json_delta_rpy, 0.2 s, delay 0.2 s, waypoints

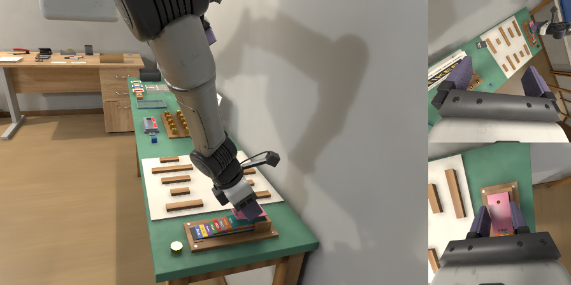R 344 -486 53, 55 0 -84, 0 -100 0, 39. L 362 35 372, 29 -61 -74, -67 -68 30, 94. Base. Camera 84 -975 465, 29 86 -42, 95 -29 6

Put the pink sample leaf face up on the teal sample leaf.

{"right": {"position": {"x": -1.3, "y": -1.6, "z": -7.4}, "rotation": {"roll": -0.2, "pitch": 0.2, "yaw": 0.0}, "grip": 0.31}, "left": {"position": {"x": 0.0, "y": 0.0, "z": -0.5}, "rotation": {"roll": 0.0, "pitch": 0.0, "yaw": 0.4}}, "base": {"forward": 0.0, "left": -0.2, "turn_left": 0.0}}
